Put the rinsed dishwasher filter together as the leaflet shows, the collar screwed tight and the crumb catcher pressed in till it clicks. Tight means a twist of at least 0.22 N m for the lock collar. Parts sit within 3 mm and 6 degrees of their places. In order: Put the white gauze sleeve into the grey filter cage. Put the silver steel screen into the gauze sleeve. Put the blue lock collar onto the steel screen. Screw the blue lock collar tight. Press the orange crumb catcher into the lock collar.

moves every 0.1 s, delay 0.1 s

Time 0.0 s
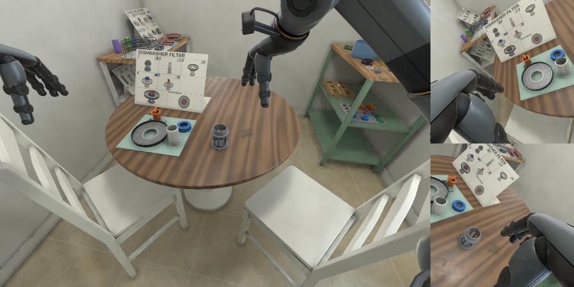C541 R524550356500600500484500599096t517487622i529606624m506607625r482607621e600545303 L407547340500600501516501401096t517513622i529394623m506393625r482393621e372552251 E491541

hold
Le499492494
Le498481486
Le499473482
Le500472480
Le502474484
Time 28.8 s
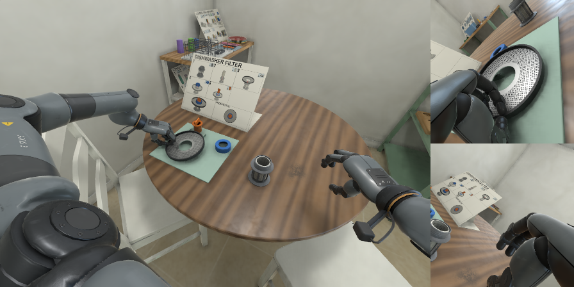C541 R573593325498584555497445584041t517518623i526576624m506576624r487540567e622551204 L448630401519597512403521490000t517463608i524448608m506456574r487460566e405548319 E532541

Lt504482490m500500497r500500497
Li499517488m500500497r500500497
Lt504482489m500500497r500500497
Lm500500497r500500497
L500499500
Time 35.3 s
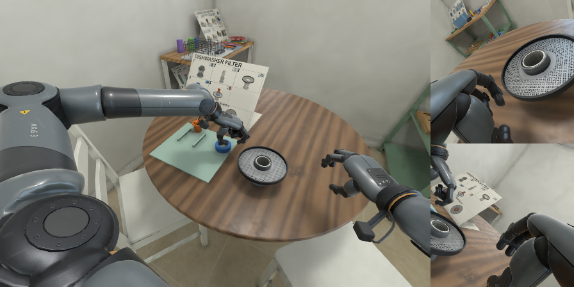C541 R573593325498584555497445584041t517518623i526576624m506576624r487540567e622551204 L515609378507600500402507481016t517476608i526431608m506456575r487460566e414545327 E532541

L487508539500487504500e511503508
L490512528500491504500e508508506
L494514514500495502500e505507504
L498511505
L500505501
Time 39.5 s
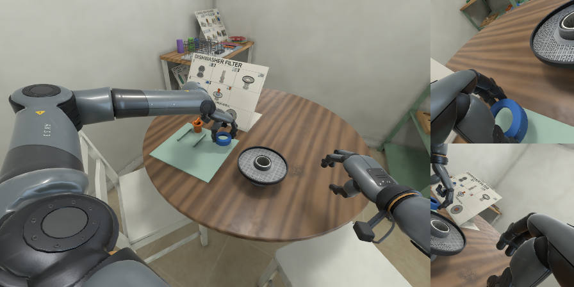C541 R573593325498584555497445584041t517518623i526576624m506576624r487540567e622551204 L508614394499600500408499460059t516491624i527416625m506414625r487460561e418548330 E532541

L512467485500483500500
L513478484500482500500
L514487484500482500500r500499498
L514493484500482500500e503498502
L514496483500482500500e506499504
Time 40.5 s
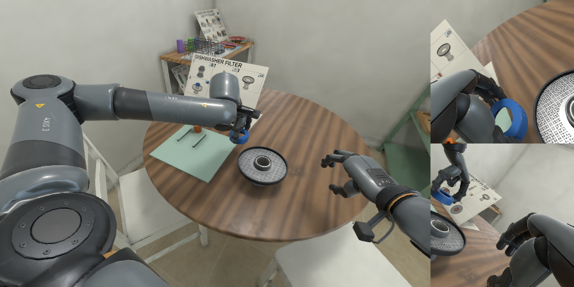C541 R573593325498584555497445584041t517518623i526576624m506576624r487540567e622551204 L522598377500600500454499411059t517491624i527416625m506414625r486458556e421544331 E532541

L513499484500482501500
L514498483501482500500
L514499483501482500500
L514498484500481501500
L513499484500482501500
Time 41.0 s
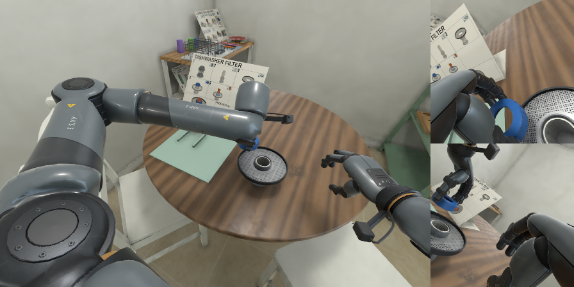C541 R573593325498584555497445584041t517518623i526576624m506576624r487540567e622551204 L529597368500600500486500401059t517491624i527416625m506414625r486458556e432547337 E532541

L513499484500482500500e530502508
L513499484500482500500e530502507
L513499484500483501500e531503506
L512502486500485501500e529502504
L510506489500487500500e524497502
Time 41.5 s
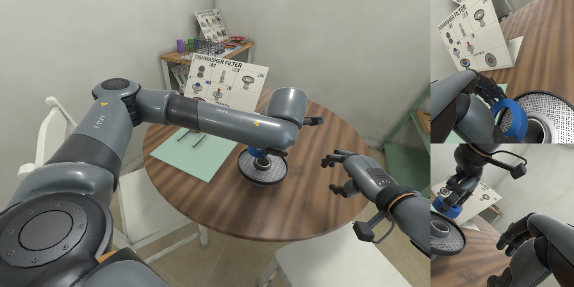C541 R573593325498584555497445584041t517518623i526576624m506576624r487540567e622551204 L536597359500600500519500402059t517491624i527416625m506414625r486458556e448549341 E532541

L506511493500492500500e514495501
L502512497500496500500e508497500
L500509498e503501500
hold
L500500500
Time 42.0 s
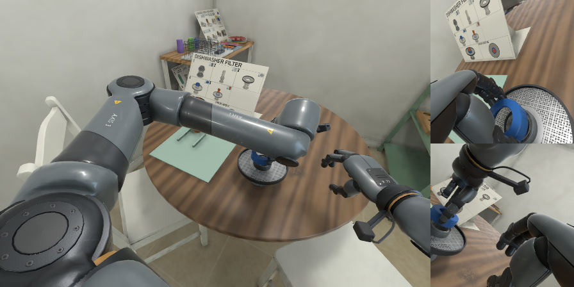C541 R573593325498584555497445584041t517518623i526576624m506576624r487540567e622551204 L538601357500600500530500405059t517491624i527416625m506414625r486458556e455548342 E532541

hold
L501500500
L503503500
L505506500
L504508500
L502507499
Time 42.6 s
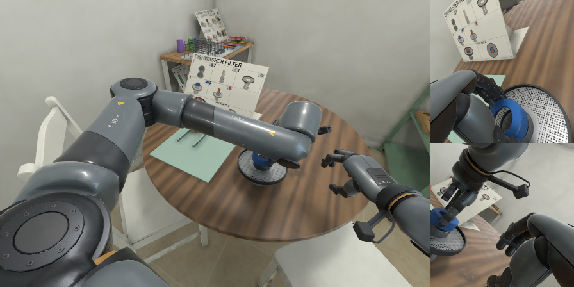C541 R573593325498584555497445584041t517518623i526576624m506576624r487540567e622551204 L540603357499600500530500404059t517491624i527416625m506414625r486458556e456549342 E532541

L501506499
L500506500
L500507500
L500506500
L500503500
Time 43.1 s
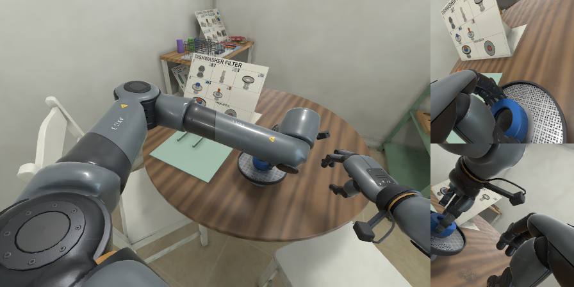C541 R573593325498584555497445584041t517518623i526576624m506576624r487540567e622551204 L540606357500600500529500404059t517491624i527416625m506414625r486458556e457551342 E532541

hold
hold
L500506500500503500500
L500509500500509500500
L499510500499527500500
L499510500499544500500e458494496
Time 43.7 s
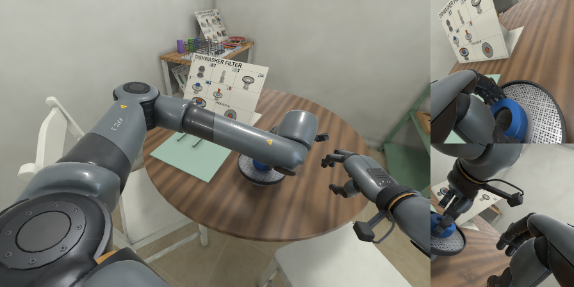C541 R573593325498584555497445584041t517518623i526576624m506576624r487540567e622551204 L540607357500600501524501403059t517491624i527416625m506414625r486458556e456552342 E532541

L499510500498553500500e452491492
L499510500498555500500e453492489
L499509500499555500500e459493488
L499509500499554500500e471493489
L499509501499549500500e484490492
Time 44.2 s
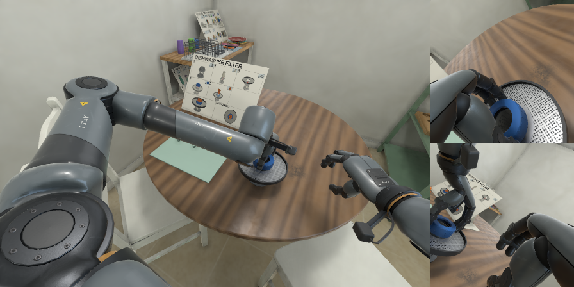C541 R573593325498584555497445583041t517518623i526576624m506576624r487540567e622552205 L541608357500600501437500422059t516491623i527417625m506415624r486458556e434547339 E532541

L499509502499544500500t505463493m500519496r500499500e493487495
L499509502499541500500
L500509502499539500500
L500509502499538501500
L500508501499540501500e516522509
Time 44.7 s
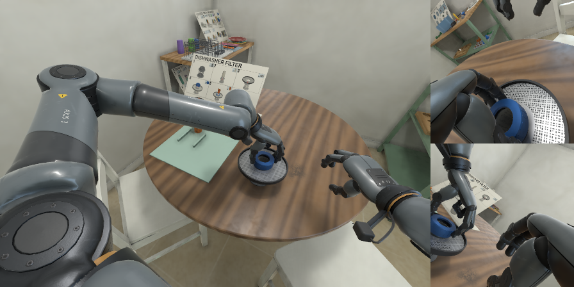C541 R573593325498584555497445584041t517518623i526576624m506576624r487540567e622551205 L540608357500600501400500492059t519492624i527417624m506416624r486457556e431541336 E532541

L501508501499547501500t501463493e523531511
L500508501498552500500e534527512
L501508501498554500500e544521511
L501507500499555500500t500462493e551516508
L501507500499555501500e553511505
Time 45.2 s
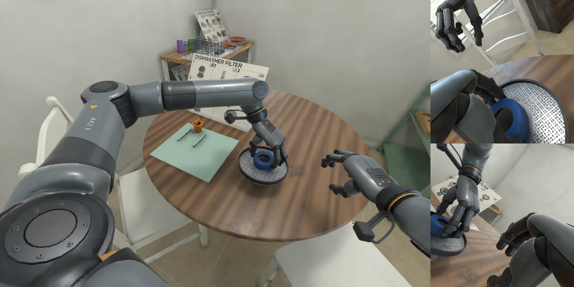C541 R573593325498584555497445584041t517518623i526576624m506576624r487540567e622551204 L540608357500600501429500571059t519492624i527417624m506416624r486457556e445551341 E532541

L501506500499549501500e548504502
L502502500499530501500e532499500
L501500500500514501500
L500500500500505500500
Lt503463493
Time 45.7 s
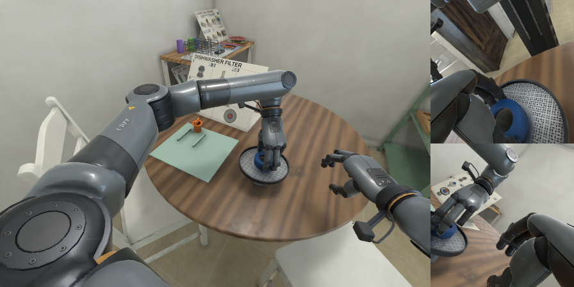C541 R573593325498584555497445584041t517518623i526576624m506576624r487540567e622551204 L540608357500600500489500599059t517492624i527417625m506415624r486457556e464553342 E532541

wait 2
L500500500t502477497i499509499m500512498
Lt500496500i500502500m500502500
Lt500501500i500499500m500499500
Lt500501500i500499500m500499500
Lt500501500i500498500m500498500
Lt500502500i500498500m500498500
Lt500507500i501493500m500493500r500501503
Lt500509500i501491500m500491500r500502506
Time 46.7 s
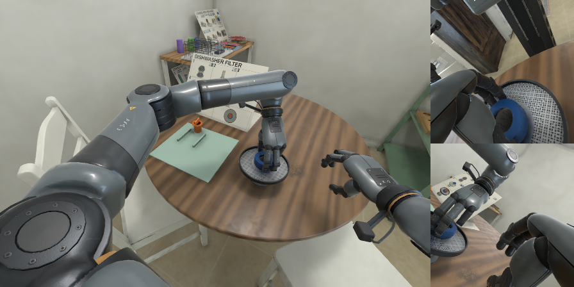C541 R573593325498584555497445584041t517518623i526576624m506576624r487540567e622551204 L540608357500600500490500600066t517495624i527413625m506412625r486457556e464553342 E532541

Lt500506500i501493500m500494500r500503507
Lt500501500i500497500m500499500r500502506
L500500500500492500500m500501500r500501504
L500500499500473500500r500500503
L499500500500457500500e458495500
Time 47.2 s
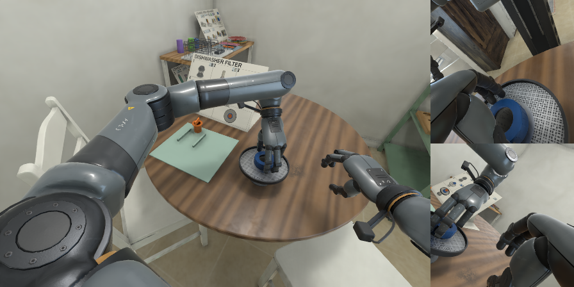C541 R573593325498584555497445584041t517518623i526576624m506576624r487540567e622551204 L540608357500600500481500598080t517502624i528405625m506405625r487460565e463553342 E532541

L498500500500451500500
L499500500500449500500e454486494
L500500499500449500500
L500499499500451499500
L499500500500455499500
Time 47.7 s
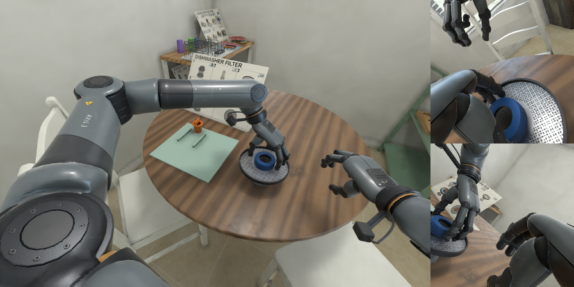C541 R573593325498584555497445584041t517518623i526576624m506576624r487540567e622551204 L540608357499600500411499546079t517502624i528405625m506405625r487460566e441548340 E532541

L499501500500458499500
L500500500501460500500
L500500499501461500500
L501500499501461499500
L500500499501458499500
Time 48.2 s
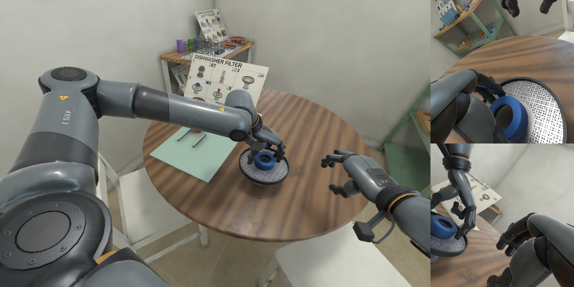C541 R573593325498584555497445584041t517518623i526576624m506576624r487540567e622551204 L540608357499600500402499479079t517502624i528405625m506405625r487460566e430542336 E532541

L500500500501455500500
L501500500501453500500
L501500500501451500500
L500500501501450500500e536508511
L500499501501450501500
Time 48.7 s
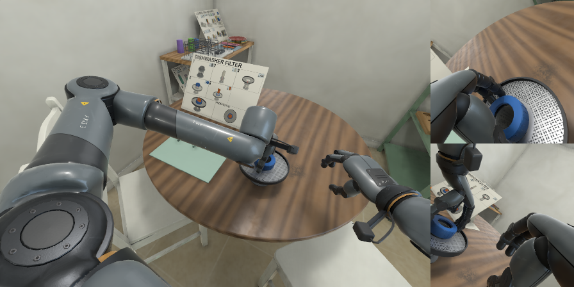C541 R573593325498584555497445584041t517518623i526576624m506576624r487540567e622551204 L540608357500600499458499409079t517502624i528405625m506405625r487460566e436547339 E532541

L500499500501450502500
L500500500501453502500e546507505
L500500499501470501500
hold
hold
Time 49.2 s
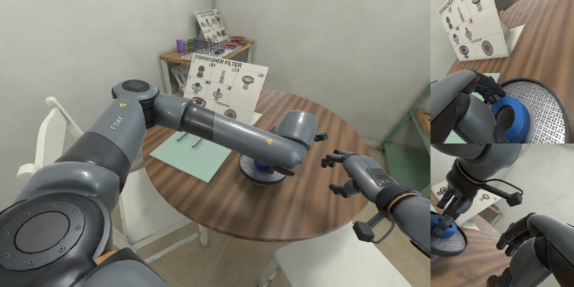C541 R573593325498584555497445584041t517518623i526576624m506576624r487540567e621551204 L540608356501600500529500404079t517502624i528405625m506405625r487460566e456550342 E532541

hold
hold
hold
L502499501t500494500i499506500m500506500
L503499501t500489500i499512500m500511500
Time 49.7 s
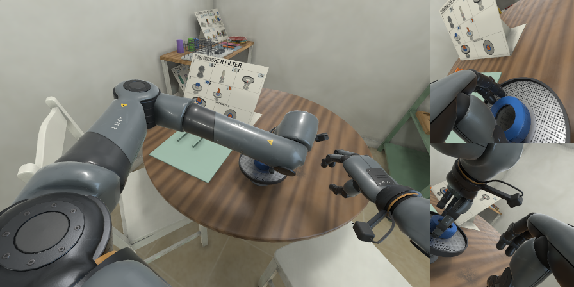C541 R573593325498584555497445584041t517518623i526576624m506576624r487540567e622551204 L540608357500600500529500404079t517501624i528405625m506406625r487460566e457551342 E532541

Lt500488500i499512500m500512500
L501501500t500489500i499511500m500511500
Lt500494500i500502500m500501499
L500500500t501480499i499508500m500506499r500500498
Lt502466495i499514499m500513497r500500497
Lt503464494i499517499m500515497
Lt503463493i498520498m500519496r500500497
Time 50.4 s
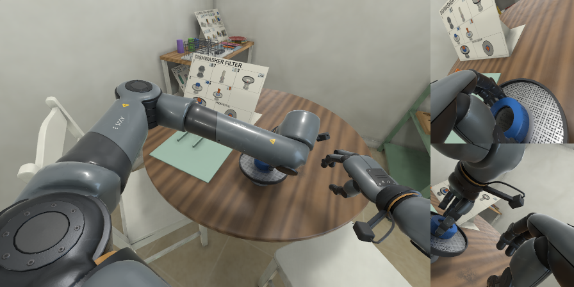C541 R573593325498584555497445584041t517518623i526576624m506576624r487540567e622551204 L541608357500600500529500404060t516492624i527415625m506415624r487460565e458551342 E532541

L500501500r500500497
L500505500500503500500
L500509500500509500500t504463492r500500497
L499509500499526500500
L499509500499544501500
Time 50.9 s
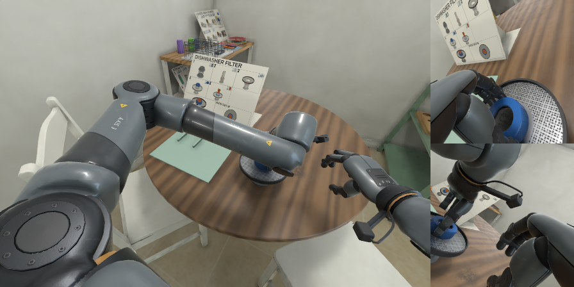C541 R573593325498584555497445584041t517518623i526576624m506576624r487540567e622551204 L541608358501600501519501402059t515491624i527415625m506415624r487460560e456551343 E532541

L499509500499554501500t505464493r500499498e452492493
L499509499498556500500e456490489
L499509499498556500500e460492488
L499509499499555500500r500499499e471492489
L499509499499549500500e483486492
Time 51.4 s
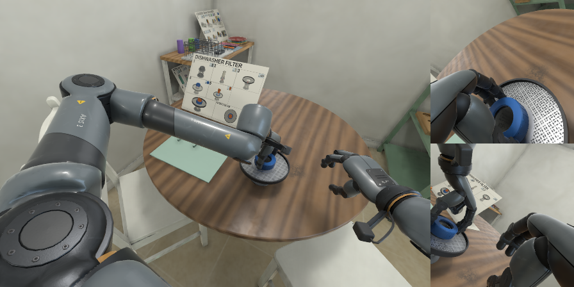C541 R573593325498584555497445584041t517518623i526576624m506576624r487540567e622551204 L541608357500600501429500429059t516491623i527415625m506416624r487459558e435546338 E532541

L499509499498543500500
L499508500498540501500
L499508500499538501500
L500508500499538501500
L500508499499541501500e516523509
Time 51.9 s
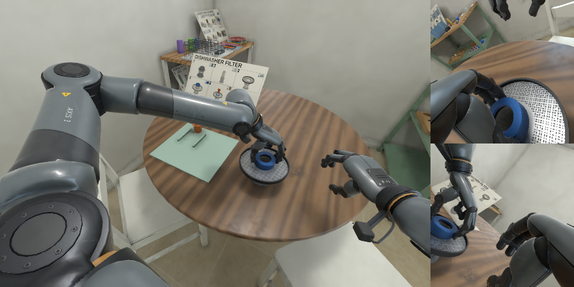C541 R573593325498584555497445584041t517518623i526576624m506576624r487540567e622551204 L541608358500600501400500499059t517491623i527415625m506416624r487458557e432540337 E532541

L500508499499547501500e523531511
L500507499498551501500e532527510
L500507499498554501500e545521511
L500507499499556501500e551517508
L500506499500557500500e553512504
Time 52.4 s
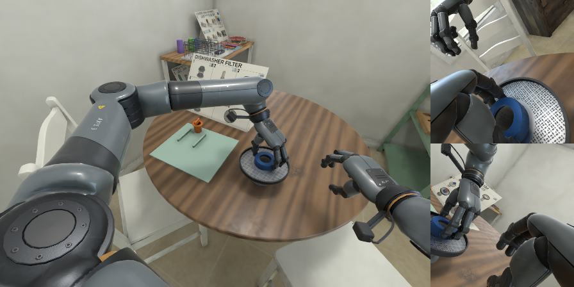C541 R573593325498584555497445584041t517518623i526576624m506576624r487540567e622551204 L541609357500600501429500570059t517492624i527416625m506416624r487458557e446551341 E532541

L500505499499550501500e549503501
L500502499499532501500e533498499
L500499499500515501500
L499499500
hold
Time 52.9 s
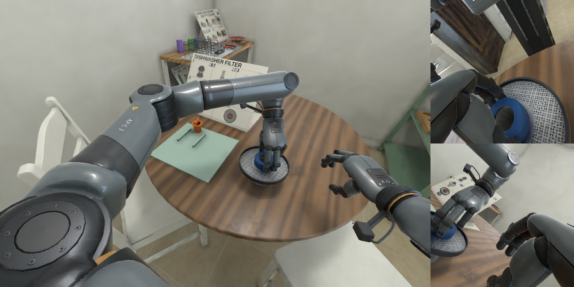C541 R573593325498584555497445584041t517518623i526576624m506576624r487540567e622551204 L541609357500600500492500600059t517492624i527416625m506416624r487458557e465553342 E532541

L500499500
hold
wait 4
Lt503475497i499513499m500511498
Lt501494500i500503500m500503500
Lt500501500i500499500m500499500
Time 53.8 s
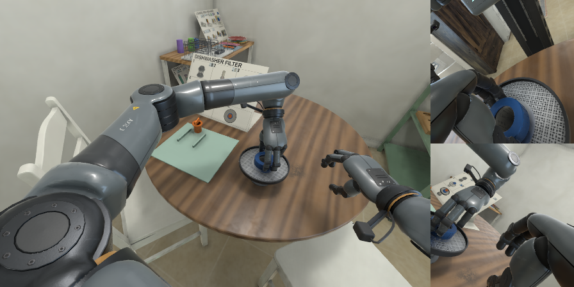C541 R573593325498584555497445584041t517518623i526576624m506576624r487540567e622551204 L541609357500600500493500600060t518492624i527415625m506416624r487458557e466553341 E532541

Lt499501500i500499500m500499500
Lt500501500i500498500m500498500
L499499500t500501500i500498500m500498500
Lt500507500i501493500m500493500r500501502
Lt500509500i501491500m500491500r500501505
Lt500506500i501494500m500494500r500502506
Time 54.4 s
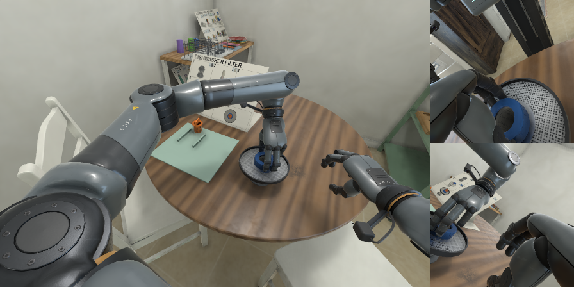C541 R573593325498584555497445584041t517518623i526576624m506576624r487540567e622551204 L541608357500600500493500600066t517495624i527412625m506413625r487458557e466553342 E532541

Lt500501500i500499500r500501506
L500500500500494500500r500500505
L500500499500476500500
L500500499500458500500e460494501
L499500500500450500500
